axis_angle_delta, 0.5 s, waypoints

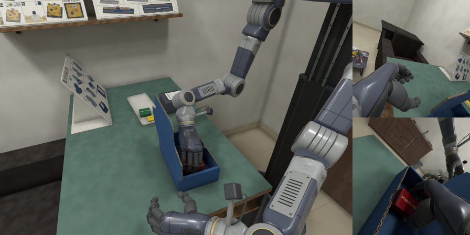R 508 33 832, 18 11 -98, 5 99 12, 50, tips 15 14 124, 21 78 125, 4 79 126, -13 79 122, -27 75 109. L 654 207 942, -4 -90 -43, -100 5 0, 48, tips 15 -15 124, 21 -78 126, 4 -78 125, -13 -79 121, -28 -81 109. Base. Camera 732 482 1387, -29 -77 -57, -93 37 -2

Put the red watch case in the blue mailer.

right position: 0.1 -0.1 -0.8; rotation: 0.15 -0.78 -0.61 0.2; gripper: 3.5; thumb: 0.0 2.5 -0.5; index: -0.1 -1.3 -0.2; middle: 0.0 -0.7 -0.2; ring: 0.0 -0.3 0.0; little: 0.0 0.1 0.0
left position: 0.0 0.0 0.0; rotation: 0.97 0.18 -0.14 0.1; gripper: 4.8; thumb: 0.0 0.0 0.0; index: 0.0 0.0 0.0; middle: 0.0 0.0 0.0; ring: 0.0 0.0 0.0; little: 0.1 0.0 0.0
base: 0.0 0.0 0.0
